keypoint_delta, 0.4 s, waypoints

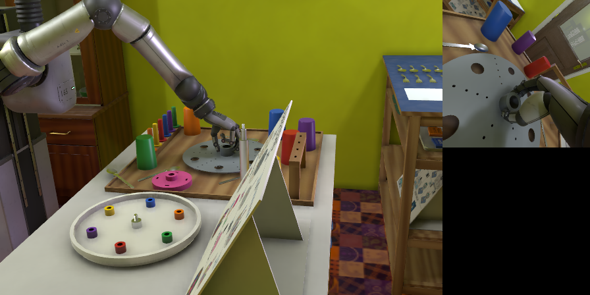R -8 501 1268, 0 100 0, 99 0 -17, 30, tips 13 17 104, 20 60 105, 5 60 105, -9 34 54. Base. Camera 1336, -2 37 93, 100 4 0

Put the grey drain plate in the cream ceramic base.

R496484500515500497485500503t501516496i499490498m500491498r500500498 B500500500
